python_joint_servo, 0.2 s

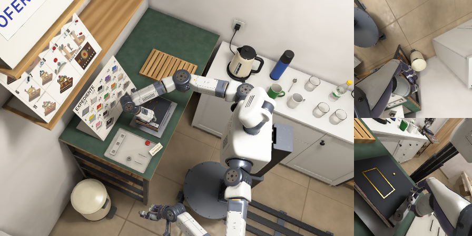R joints 79 13 -94 48 107 -110 -148, 556 -140 98, -3 1 -100, -100 -9 3, 18, tips 15 31 124, 24 64 125, 6 63 125, -10 43 57, -22 41 52. L joints 46 95 -72 131 46 -43 -125, 463 403 159, 95 -3 -31, 31 1 95, 10, tips 15 -34 124, 24 -59 125, 7 -60 125, -10 -40 66, -21 -39 59. Torso joints 778. Camera 398 645 1703, -1 -46 -89, -98 -17 10
right.servo_j([1.372, 0.232, -1.648, 0.838, 1.866, -1.927, -2.590])
right.gripper.move(0.018)
right.move_thumb(0.015, 0.031, 0.124)
right.move_index(0.024, 0.064, 0.125)
right.move_middle(0.006, 0.063, 0.125)
right.move_ring(-0.010, 0.043, 0.057)
right.move_little(-0.022, 0.041, 0.052)
left.servo_j([0.811, 1.658, -1.255, 2.279, 0.801, -0.752, -2.176])
left.gripper.move(0.010)
left.move_thumb(0.015, -0.034, 0.124)
left.move_index(0.024, -0.059, 0.125)
left.move_middle(0.007, -0.060, 0.125)
left.move_ring(-0.010, -0.040, 0.066)
left.move_little(-0.021, -0.039, 0.059)
torso.move(0.778)

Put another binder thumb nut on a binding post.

right.servo_j([1.360, 0.234, -1.638, 0.826, 1.872, -1.914, -2.561])
right.gripper.move(0.003)
right.move_thumb(0.015, 0.040, 0.122)
right.move_index(0.023, 0.059, 0.124)
right.move_middle(0.006, 0.059, 0.123)
right.move_little(-0.021, 0.041, 0.052)
left.move_middle(0.006, -0.060, 0.125)
left.move_ring(-0.010, -0.040, 0.065)
